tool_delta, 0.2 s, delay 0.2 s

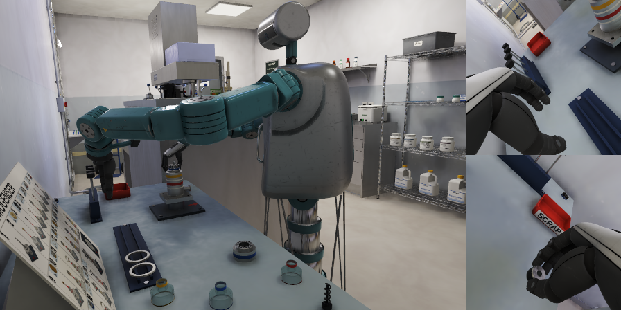R -286 317 1389, 0 100 0, -94 0 -35, 16, tips 16 31 124, 24 63 125, 7 62 125. L -358 240 836, 0 100 0, 44 0 -90, 52, tips 15 -13 125, 24 -80 126, 7 -80 126. Base. Camera 393, -1 18 98, 100 3 0

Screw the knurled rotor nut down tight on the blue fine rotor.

R593515434501501452485t501515495i499495498m499492497 L500500500500500500501t500500500i500500500m500500500
